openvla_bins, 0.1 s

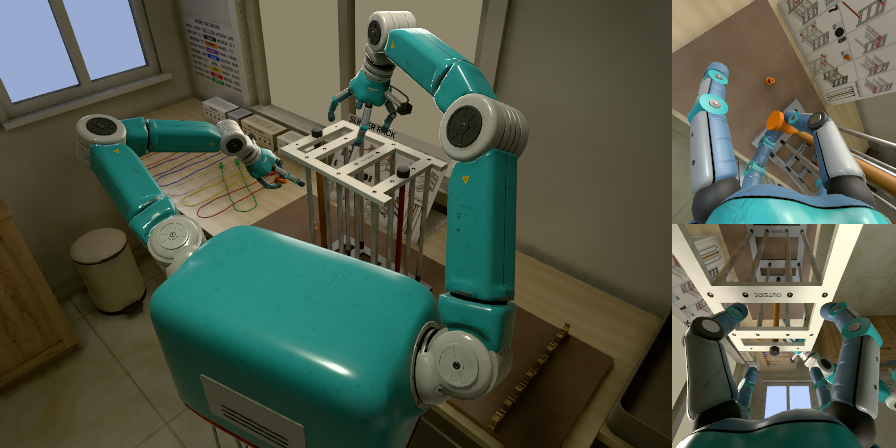R 48 -215 1001, -23 57 78, -97 -18 -16, 100, tips 0 -57 123, 57 0 123, 0 57 123, -56 0 123. L -156 -124 1326, 48 41 77, 40 -89 22, 9, tips 0 9 123, 76 0 122, 0 -13 123, -84 0 118. Base. Camera 946, -3 -80 -61

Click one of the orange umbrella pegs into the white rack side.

128 128 128 128 128 128 202 128 128 128 128 128 128 128 128 128 128 128 128 127 120 116 151 149 144 0 128 128 128 128 128 128 128 128 128 128 128 128 128 128 128
